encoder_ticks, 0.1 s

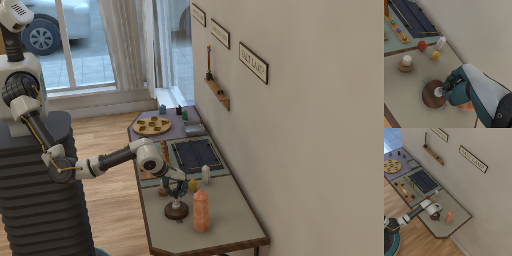R joints 22 34 85 48 -74 -25, 528 -413 93, 0 -1 -100, 93 38 -1, 13, tips 16 35 123, 20 62 125, 3 63 125, -13 57 122, -28 59 109. Torso joints 445. Base. Camera 347 -1784 1049, 17 88 -44, 98 -21 -4
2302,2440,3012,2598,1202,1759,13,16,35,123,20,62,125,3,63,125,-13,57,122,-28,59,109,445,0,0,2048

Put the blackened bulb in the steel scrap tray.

2409,2444,2860,2735,1085,1435,0,17,54,116,20,48,120,4,54,122,-13,57,122,-28,59,109,445,0,0,2048
